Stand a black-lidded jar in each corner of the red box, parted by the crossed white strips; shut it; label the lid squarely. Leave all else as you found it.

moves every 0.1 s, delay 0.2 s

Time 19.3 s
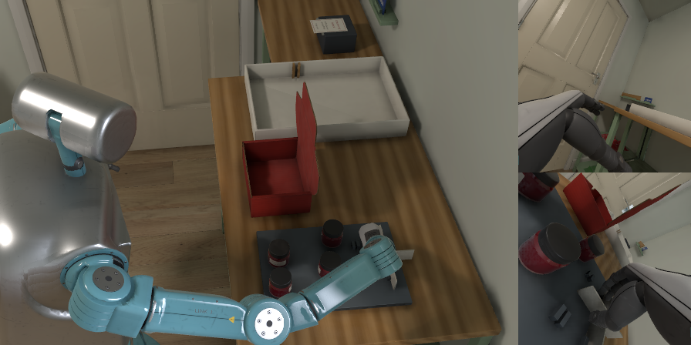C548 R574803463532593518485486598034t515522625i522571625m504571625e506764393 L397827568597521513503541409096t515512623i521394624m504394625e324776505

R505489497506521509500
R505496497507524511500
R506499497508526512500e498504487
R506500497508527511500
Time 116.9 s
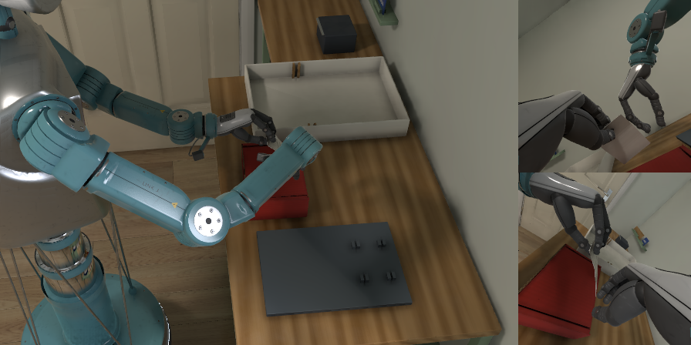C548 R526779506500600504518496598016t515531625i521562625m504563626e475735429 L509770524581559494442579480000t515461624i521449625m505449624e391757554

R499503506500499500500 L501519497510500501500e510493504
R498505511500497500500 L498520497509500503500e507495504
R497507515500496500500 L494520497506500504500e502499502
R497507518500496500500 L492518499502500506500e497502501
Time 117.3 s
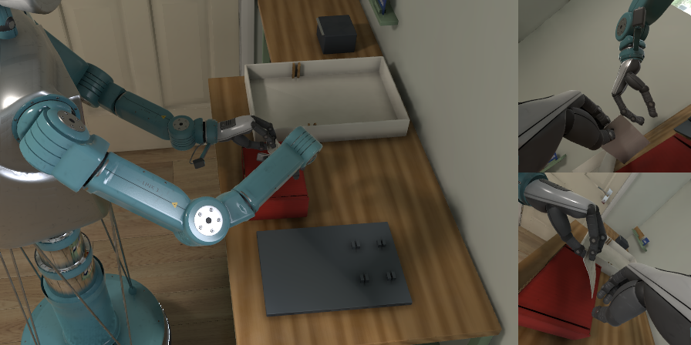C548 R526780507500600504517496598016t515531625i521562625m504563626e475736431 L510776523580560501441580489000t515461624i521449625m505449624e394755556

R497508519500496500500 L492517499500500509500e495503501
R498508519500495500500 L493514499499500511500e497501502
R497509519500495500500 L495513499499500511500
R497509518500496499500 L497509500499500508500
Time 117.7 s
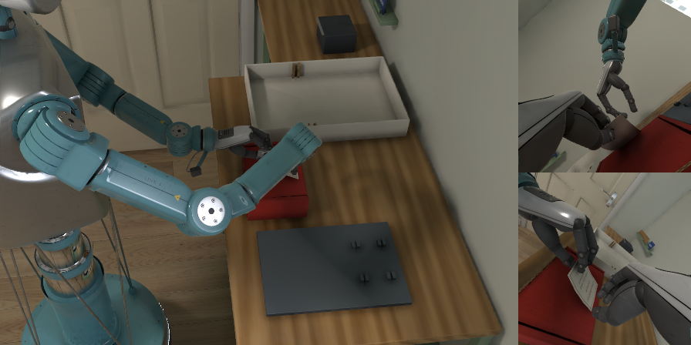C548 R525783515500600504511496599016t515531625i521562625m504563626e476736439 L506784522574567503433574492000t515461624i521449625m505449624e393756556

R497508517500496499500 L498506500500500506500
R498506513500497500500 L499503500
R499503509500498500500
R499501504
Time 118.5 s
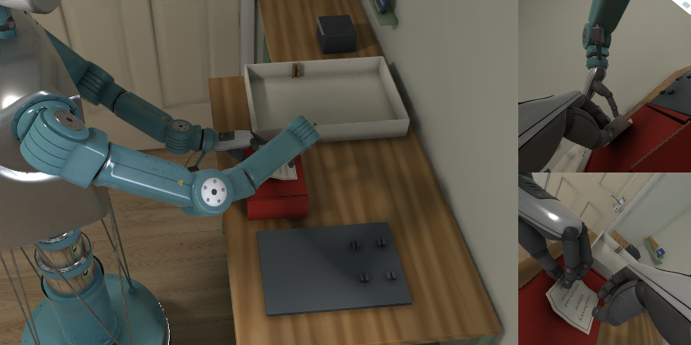C548 R523787523500600504503496600016t515531625i521562625m504563626e476735447 L505788522566575503425566491000t515461624i521449625m505449624e393755557

L501502500
R500502500 L501504500
R500504500 L500506500
R500509501 L499509500
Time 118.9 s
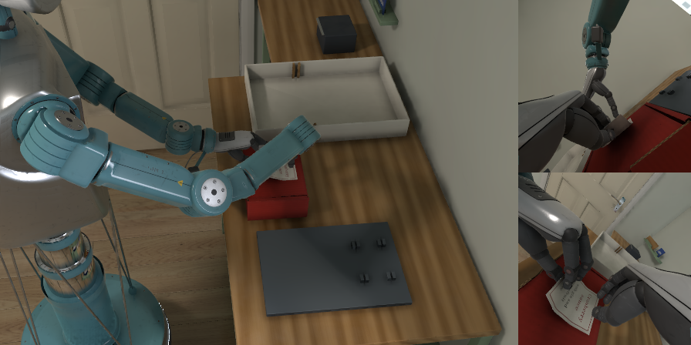C548 R523787523500600504504496600016t515531625i521562625m504563626e476735447 L505788522566575502425566491000t515461624i521449625m505449624e394755556

R500512501 L499509500e502499500
R500513500 L499507500e504497503
R500512500 L500504500e504497504
R500509500 L500503500
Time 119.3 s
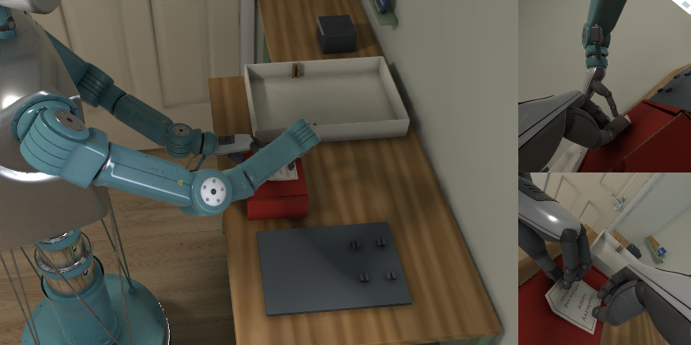C548 R523792524500600504503496600016t515531625i521562625m504563626e475736449 L505792522566575502425566491000t515461624i521449625m505449623e394755556

R500506500
R500505500
hold
hold
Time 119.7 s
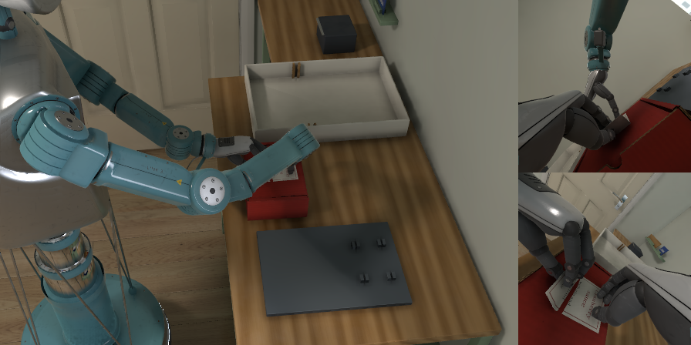C548 R523793524500600504504496600016t515531625i521562625m504563626e474736449 L504792522566575503425566491000t515461624i521449625m505449623e395755556

hold
hold
L501501501
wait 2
Lt500497499i500502499m500502499
Lt499500500i500501500m500501500
Lt500501500i500499500m500499500
Rt500500499 Lt500502500i500498500m500498500
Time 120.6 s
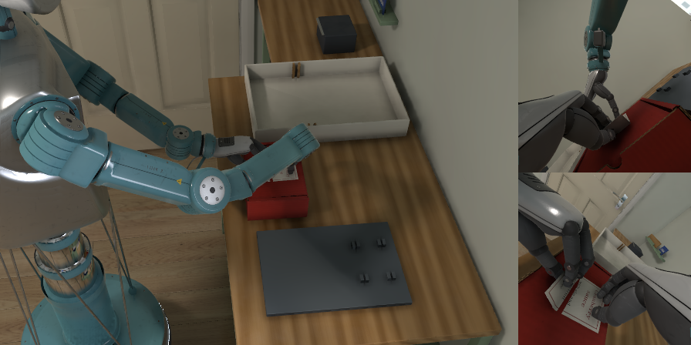C548 R523793524500600504504496600016t515531625i521562625m504563626e474736450 L504792522566575502425566491000t515461624i521449625m505449624e395755557

Lt500502500i500497500m500497500
Lt500503500i500497500m500497500
Rt500501500 Lt499507501i500493501m500494501
Rt500500501i500499500m500499500 Lt499508500i500493500m500494501
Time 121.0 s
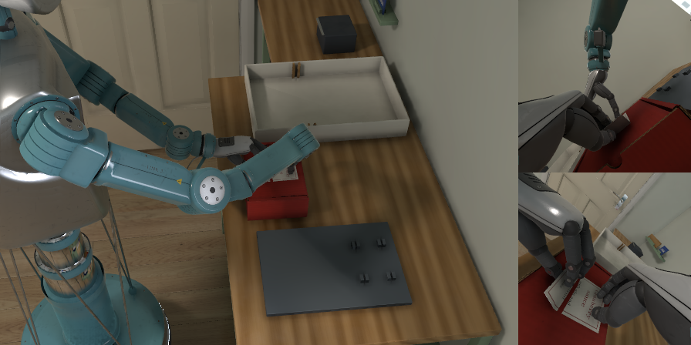C548 R523794524500600503504497600017t515531624i521562625m504563625e474736450 L504792522566575503425566491001t516463623i521446625m505446624e395755557

Rt500503499i500497499m500498499 Lt499508501i500495500m500495501
Rt500501501i500501500m500500499 Li500497500m499497501
Ri500501500m500501500 Lt499506501
L498500500t498506501
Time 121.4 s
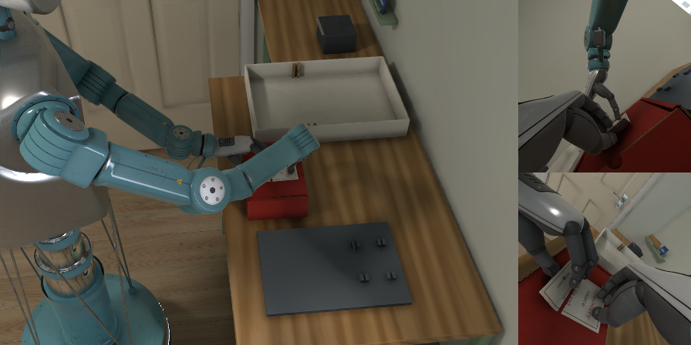C548 R523794524500600503504496600015t515531624i521561625m504561625e474736450 L505792522566575503425566491013t516468624i521440625m504440625e395755557

L494497500m500499500
L487493499t498506501
L477488500
Rt496498500 L470483500
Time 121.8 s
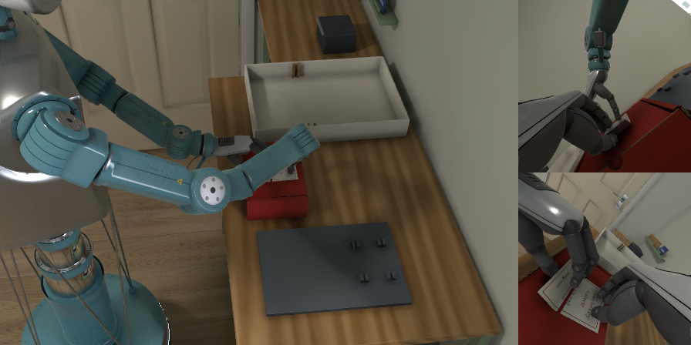C548 R523793524500600504504496600015t518533625i521562625m504563625e475736450 L503792522566575503425566491017t515471624i521439625m504439625e393756558

R500502498 L464479503500500502500t499499500e477505525
R498497498t494496500 L460477506500500505500t499499500e477501530
R491492499t497497500 L460476512501499508500t499498500e480497532
R480491498t500499500 L462476516501499511500t500496499e485493531
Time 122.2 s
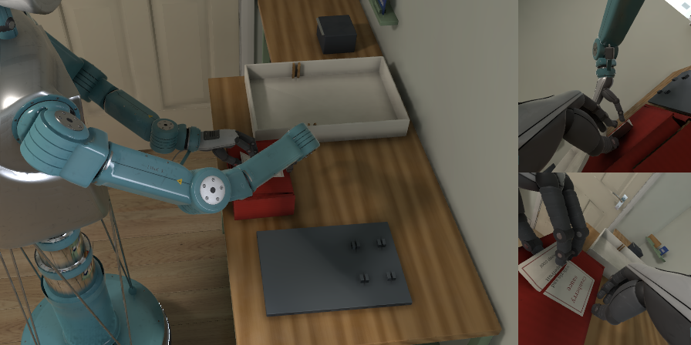C548 R523794524500600503504497600015t515532624i521562625m504563625e474737449 L491785523565576503424565491021t514474625i521439625m504439625e384758568

R476498497 L467480517502499512500t500496499e490491527
R479505498 L476485513501499510500t500496499
R486510499t501501500 L485491508501499506500
R494510499 Lt499498500
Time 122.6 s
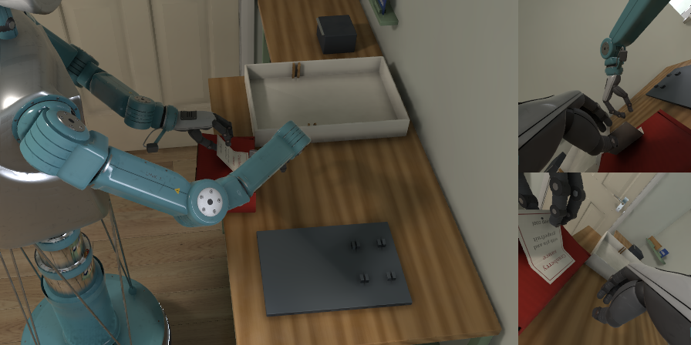C548 R516791523500600504504496600017t514531624i521562625m504563625e472741442 L476776528553585504416553491017t515471625i521439625m504439625e379755578

R499508500
Lt500498500
R500499500
R500494500
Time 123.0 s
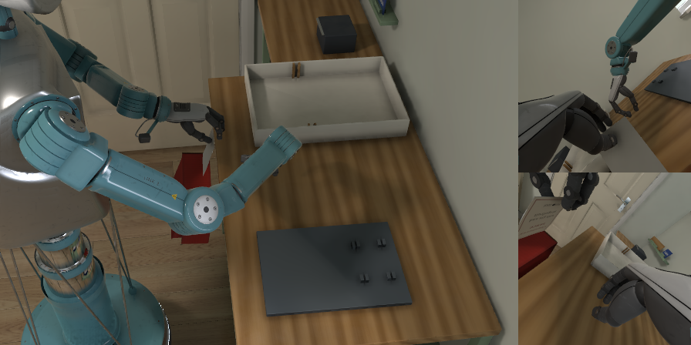C548 R513795523500600504504496600016t515532624i521562625m504563625e471742441 L473775530550586505414550490015t515469624i521439625m504439625e378754579

R496491499
R488489499
R480493498 Lt500501500
R476501498
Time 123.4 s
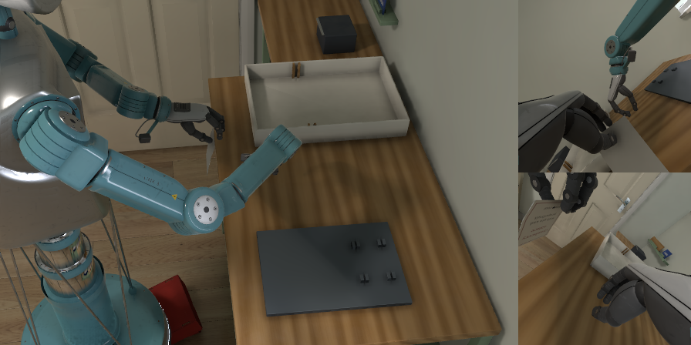C548 R512792522500600504504496600016t515532624i521562625m504563625e471742439 L473775530550586505414550490014t515468624i521439625m504439625e378754579

R480507498
R489511499 Lt500501500
R497510500
R500506500 Lt500501500
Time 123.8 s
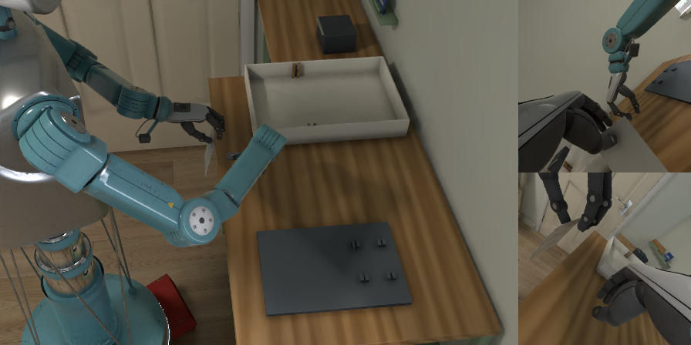C548 R504793522501600504504496600016t515532624i521562625m504563625e468745435 L473775530550586505414550490015t515469624i521439625m504439625e378754579

hold
R500497500
R500491499 Lt501500500
R501484498
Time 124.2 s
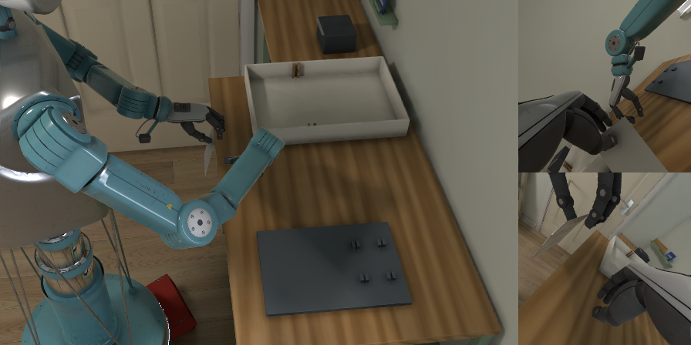C548 R503795521500600504504496600016t515532624i521562625m504563625e468745435 L473775530550586505414550490016t515470624i521439625m504439625e378754579

R501478490502501500500
R500474478505504500500
R500472465507506499500
R501472457509507499500
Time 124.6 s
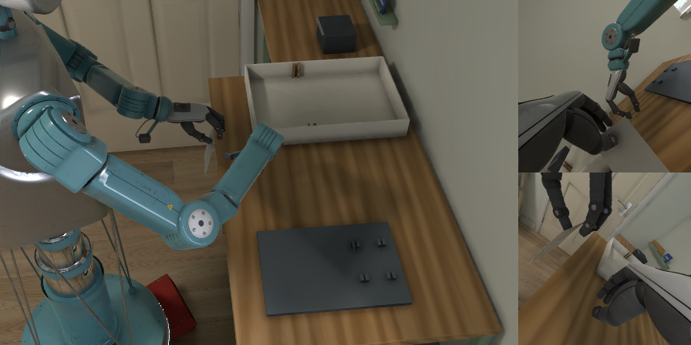C548 R504788519501600506505494600016t515532624i521562625m504563625e469744428 L473775530550586505414550490016t515470624i521439625m504439625e378754579

R501472454510507499500
R501472454510507499500
R500476460508506499500
R500482471506504500500
